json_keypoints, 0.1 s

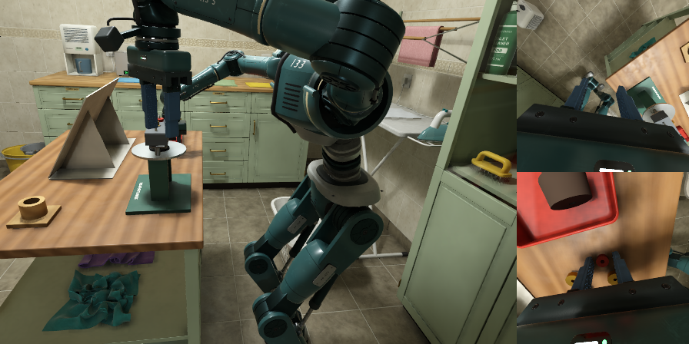R 470 -387 12, -1 0 -100, -100 -2 1, 35. L 421 318 316, 1 0 -100, 62 -79 1, 52. Base. Camera 353 859 469, -17 -90 -40, -99 16 6
{"right": {"points": [471.1, -387.0, 132.1, 497.7, -386.4, 12.0, 443.2, -387.6, 12.3]}, "left": {"points": [419.4, 317.9, 435.5, 443.1, 289.9, 315.8, 399.0, 346.2, 315.3]}, "base": [0.0, 0.0, 0.000]}

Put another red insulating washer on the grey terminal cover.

{"right": {"points": [472.2, -387.6, 130.2, 480.8, -386.9, 10.0, 460.3, -387.3, 10.3]}, "left": {"points": [420.0, 317.9, 435.3, 443.6, 289.9, 315.6, 399.5, 346.3, 315.1]}, "base": [0.0, 0.1, 0.000]}
